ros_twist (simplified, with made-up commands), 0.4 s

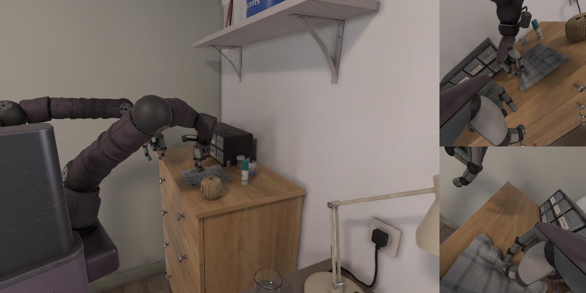R 89 -670 21, 0 0 -100, 91 -41 0, 0, tips 16 35 140, 22 46 141, 7 38 65, -9 37 57, -23 35 52. L 202 -510 81, 0 0 -100, 31 95 0, 14, tips 15 -21 139, 15 -64 141, 7 -35 80, -9 -33 70, -22 -31 62. Camera -785 -61 410, 74 -62 -26, -64 -77 0

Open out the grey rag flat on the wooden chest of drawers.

right_twist: {linear: {x: 0.044, y: 0.000, z: 0.000}, angular: {x: 0.00, y: 0.00, z: 0.13}}
right_gripper: {position: 0.000}
right_thumb: {thumb_x: 0.000, thumb_y: 0.000, thumb_z: 0.000}
right_index: {index_x: 0.000, index_y: 0.000, index_z: 0.000}
right_middle: {middle_x: 0.000, middle_y: 0.000, middle_z: 0.000}
right_ring: {ring_x: 0.000, ring_y: 0.000, ring_z: 0.000}
right_little: {little_x: 0.000, little_y: 0.000, little_z: 0.000}
left_twist: {linear: {x: 0.000, y: 0.000, z: 0.000}, angular: {x: 0.00, y: 0.00, z: 0.00}}
left_gripper: {position: 0.013}
left_thumb: {thumb_x: 0.000, thumb_y: 0.000, thumb_z: 0.000}
left_index: {index_x: 0.000, index_y: 0.000, index_z: 0.000}
left_middle: {middle_x: 0.000, middle_y: 0.000, middle_z: 0.000}
left_ring: {ring_x: 0.000, ring_y: 0.000, ring_z: 0.000}
left_little: {little_x: 0.000, little_y: 0.000, little_z: 0.000}
